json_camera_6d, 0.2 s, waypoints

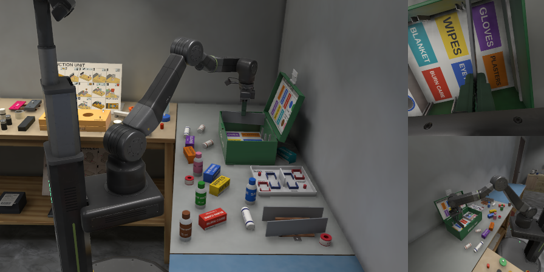R 189 -110 1946, -4 91 42, 11 -41 90, 3. Base. Camera 1642, 4 -91 -42
{"arm": {"position": [0.189, -0.110, 1.946], "rotation": [-0.993, -0.084, 0.078, 0.106, -0.413, 0.904], "gripper": 0.003}, "base": [0.000, 0.000, 0.000]}

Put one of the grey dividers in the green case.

{"arm": {"position": [0.188, -0.101, 1.950], "rotation": [-0.998, -0.017, -0.067, -0.054, -0.420, 0.906], "gripper": 0.000}, "base": [0.000, 0.000, 0.000]}
